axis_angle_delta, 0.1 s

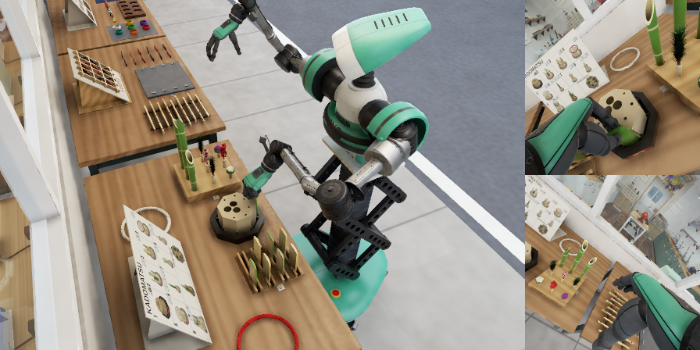R 323 -501 468, 0 0 -100, 100 0 0, 96, tips 15 -12 123, 21 106 124, 4 106 125, -13 107 122, -28 104 102. L 409 -51 129, -3 -5 -100, -100 -5 3, 4, tips 15 -35 125, 24 -53 126, 6 -55 125, -10 -43 56, -22 -42 51. Base. Camera 846 971 1241, -31 -67 -67, -91 42 0

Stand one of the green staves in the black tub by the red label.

right position: 0.0 0.0 0.0
left position: -0.1 0.0 -1.4; rotation: -0.72 -0.70 0.00 0.1; gripper: 0.0; thumb: 0.3 -1.9 -0.7; index: -0.3 1.1 -0.4; middle: -0.1 0.7 -0.4; ring: 0.0 0.0 0.0; little: 0.1 0.0 0.0
base: 0.0 0.0 0.0
